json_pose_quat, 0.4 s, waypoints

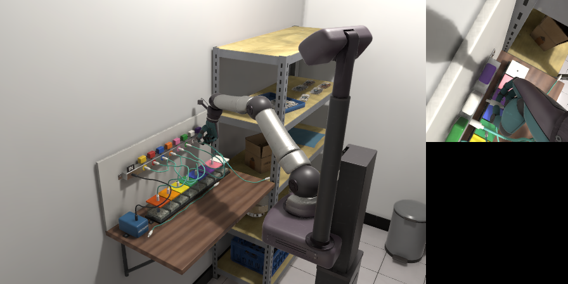R 699 -239 1067, 25 69 -68, 1 -71 -71, 1, tips 18 35 106, 19 56 108, 7 45 62, -10 43 55, -22 42 51. Base. Camera -328 1153 1854, 51 -76 -41, -83 -56 0
{"arm": {"position": [0.699, -0.239, 1.067], "rotation": [0.381, -0.916, 0.042, -0.116], "gripper": 0.001, "thumb": [0.018, 0.035, 0.106], "index": [0.019, 0.056, 0.108], "middle": [0.007, 0.045, 0.062], "ring": [-0.010, 0.043, 0.055], "little": [-0.022, 0.042, 0.051]}, "base": [0.000, 0.000, 0.000]}

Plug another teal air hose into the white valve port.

{"arm": {"position": [0.700, -0.238, 1.067], "rotation": [0.376, -0.916, 0.051, -0.128], "gripper": 0.000, "thumb": [0.019, 0.042, 0.103], "index": [0.020, 0.049, 0.103], "middle": [0.007, 0.045, 0.063], "ring": [-0.011, 0.043, 0.055], "little": [-0.022, 0.041, 0.051]}}
